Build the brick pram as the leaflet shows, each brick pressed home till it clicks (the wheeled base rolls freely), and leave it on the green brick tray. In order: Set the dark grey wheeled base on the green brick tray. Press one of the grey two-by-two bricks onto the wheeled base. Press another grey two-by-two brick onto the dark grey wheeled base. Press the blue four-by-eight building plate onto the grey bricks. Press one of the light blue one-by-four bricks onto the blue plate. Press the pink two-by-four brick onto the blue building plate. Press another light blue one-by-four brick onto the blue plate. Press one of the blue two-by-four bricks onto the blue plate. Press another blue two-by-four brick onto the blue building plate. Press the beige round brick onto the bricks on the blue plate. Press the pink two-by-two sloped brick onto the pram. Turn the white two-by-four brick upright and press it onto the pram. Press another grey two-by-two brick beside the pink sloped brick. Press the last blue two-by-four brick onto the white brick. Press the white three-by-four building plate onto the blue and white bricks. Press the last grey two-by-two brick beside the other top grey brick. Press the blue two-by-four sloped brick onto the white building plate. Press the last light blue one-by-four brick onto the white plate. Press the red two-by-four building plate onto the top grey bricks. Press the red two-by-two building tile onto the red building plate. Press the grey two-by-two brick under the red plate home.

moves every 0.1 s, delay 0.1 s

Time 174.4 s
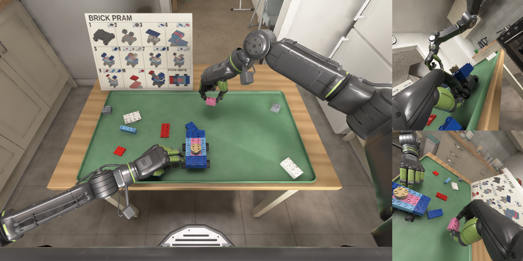C555 R510613355500600501401500516014t515527624i515568625m506545563r490542557l478541551e591570305 L484642316560571536439570464012t515466625i523439626m506440626r490460566l478461559e384600248 E500555

R478500443499487500500e505504496
R480501445499489500500e503505497 Li500502500
R482503451500491500500 L501502499
R487507465500494500500
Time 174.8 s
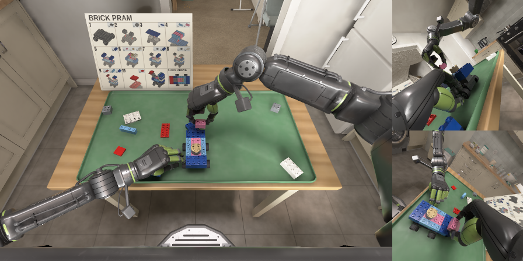C555 R501614332500600500400500500014t515527624i515568625m506545563r490542556l478542551e593572304 L484642316560571536439570464012t515466625i524439626m506440626r490460566l478461559e384600248 E500555

R494511483499497501500 Li501502499
R499511495 Li500503499
Li500503499
hold
